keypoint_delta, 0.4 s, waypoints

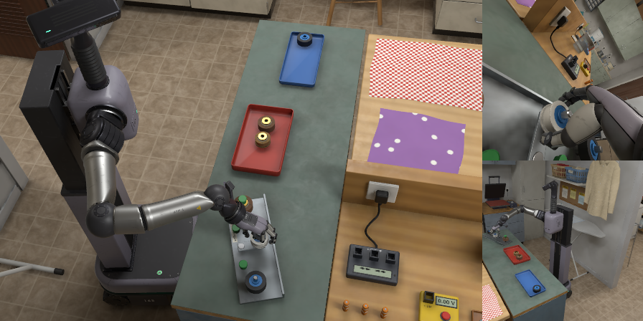R -44 1418 785, 5 100 -8, 96 -7 -27, 59, tips 12 4 104, 20 75 105, 5 75 105, -9 34 53. Base. Camera 2381, -5 80 60, 100 7 0

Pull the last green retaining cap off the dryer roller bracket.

R500465500495501502504501500t500500500i500500500m500501500r500500501 B500500500
